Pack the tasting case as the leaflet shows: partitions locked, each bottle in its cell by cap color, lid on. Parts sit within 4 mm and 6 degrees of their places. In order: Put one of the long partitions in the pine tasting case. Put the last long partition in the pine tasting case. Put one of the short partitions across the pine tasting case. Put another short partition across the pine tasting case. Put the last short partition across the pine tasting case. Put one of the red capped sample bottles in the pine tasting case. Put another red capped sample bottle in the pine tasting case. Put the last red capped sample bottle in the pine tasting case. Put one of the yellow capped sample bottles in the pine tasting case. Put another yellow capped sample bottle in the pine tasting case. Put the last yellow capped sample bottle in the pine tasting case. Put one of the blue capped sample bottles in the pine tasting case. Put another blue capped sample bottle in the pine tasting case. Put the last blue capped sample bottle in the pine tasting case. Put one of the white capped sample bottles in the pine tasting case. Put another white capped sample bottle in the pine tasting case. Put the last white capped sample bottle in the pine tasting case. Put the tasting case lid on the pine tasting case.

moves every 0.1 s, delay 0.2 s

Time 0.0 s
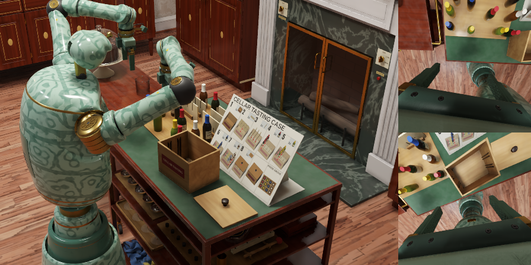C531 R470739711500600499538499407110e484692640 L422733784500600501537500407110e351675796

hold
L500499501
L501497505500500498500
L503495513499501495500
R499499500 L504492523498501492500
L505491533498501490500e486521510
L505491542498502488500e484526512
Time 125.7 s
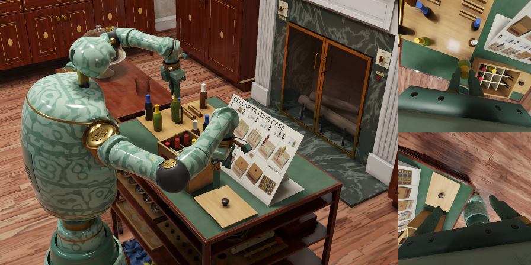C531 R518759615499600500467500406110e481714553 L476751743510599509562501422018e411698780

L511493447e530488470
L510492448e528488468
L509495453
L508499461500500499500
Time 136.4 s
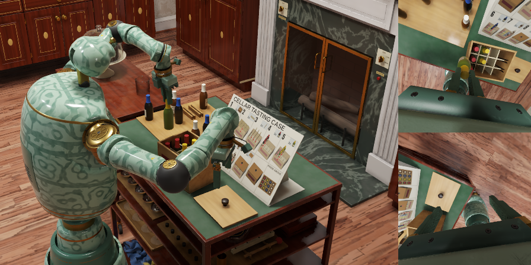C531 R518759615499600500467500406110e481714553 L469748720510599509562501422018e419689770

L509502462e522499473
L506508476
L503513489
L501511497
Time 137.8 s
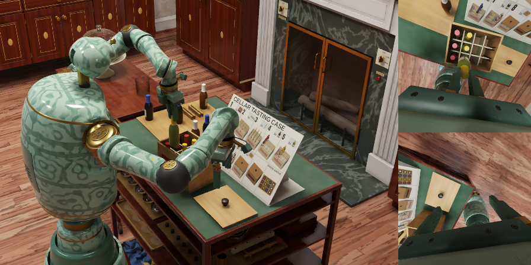C531 R518759615499600500467500406110e481715553 L474753701510599509562501422018e430690758

L500512499500499500500
L499514499
L499519500
L499523500
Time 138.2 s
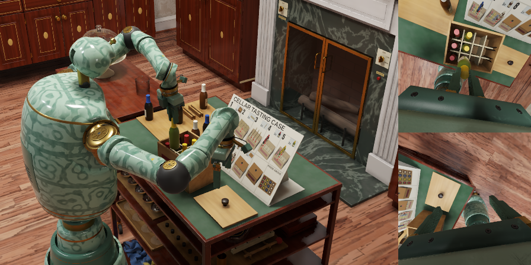C531 R518759615499600500467500406110e481715553 L475758701510599509563500422018e431693758

L499521500
L499517500
L499514500
L500513500e504511500
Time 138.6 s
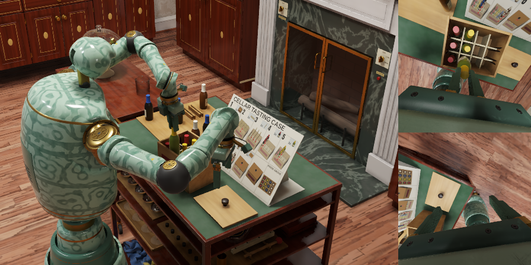C531 R518759615499600500467500406110e481715553 L474767701510599509563500422018e433698758

L500519500e505516501
L499525500e506519500
L499530500e506521500
L499532499e506522500
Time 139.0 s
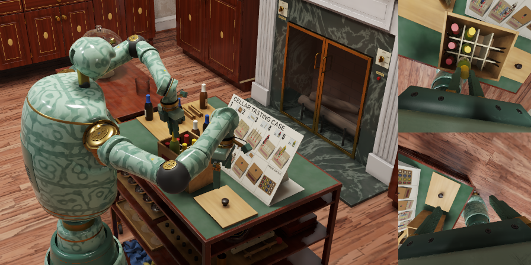C531 R518759615499600500467500406110e481714553 L475774701510599509562500422018e435704759

L499527500e505519499
L499520500
L499513500
L499509500
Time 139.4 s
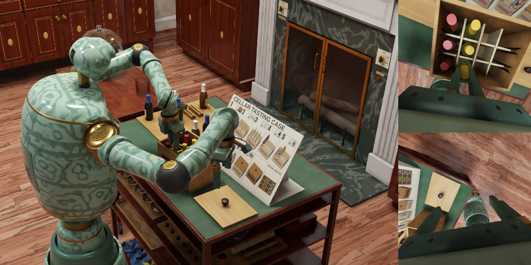C531 R518759615499600500467500406110e481715553 L474787701510599509562500422018e437712759

L500504500
hold
hold
L499499500
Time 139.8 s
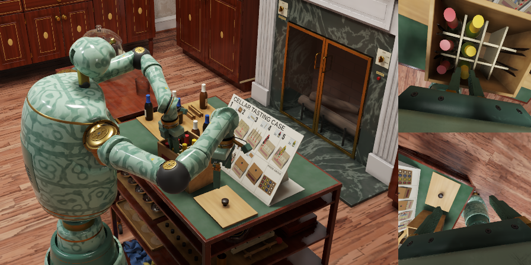C531 R518759615499600500467500406110e481715553 L474790701510599508562500422018e438714759

hold
hold
L500499500
L500500500500500500510
L500500500500500500503
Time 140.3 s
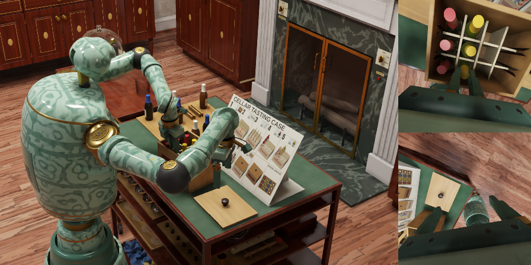C531 R518759615499600500467500406110e481715553 L474790701510599508562500422018e438714759

L499496500
L499487500
L499475500
L499462500
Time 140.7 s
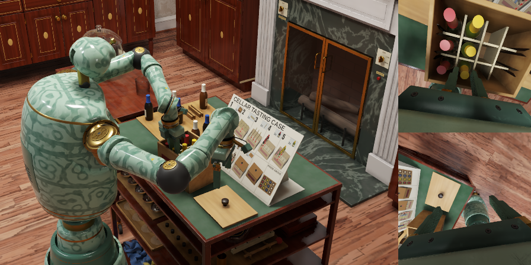C531 R518759615499600500467500406110e481715553 L474789701510599508562500422028e437712759

L499457506500501500515
L499463520
L499476536
L500489548
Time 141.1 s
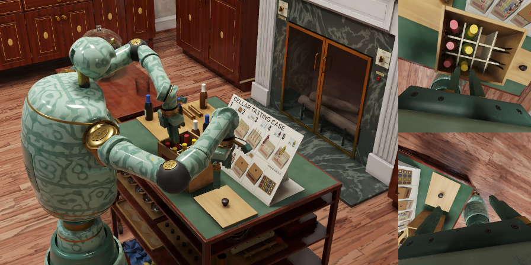C531 R518759615499600500467500406110e481715553 L474774703511599508562500421037e433702762

L500499553
L500503554e472514531
L500503554e473515527
L500502555
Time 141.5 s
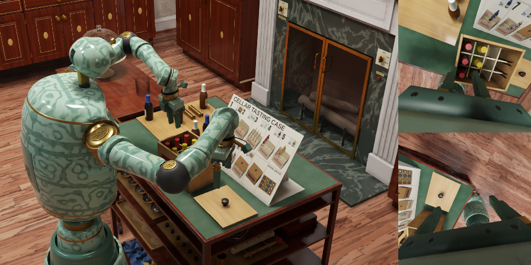C531 R518759615499600500467500406110e481715553 L474770723510599508562500421036e421704775

L500503554
L500503554
L500502554
L499502554
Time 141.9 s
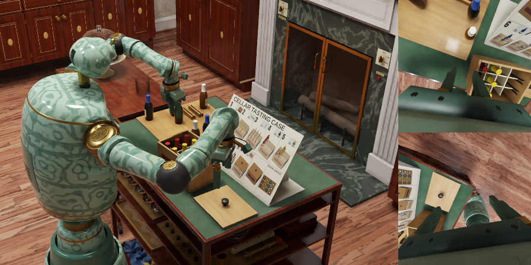C531 R518759615499600500467500406110e481715553 L474771746510599508562500421036e408709785

L500502554
L500502554501499500500
L500502553
L500502553
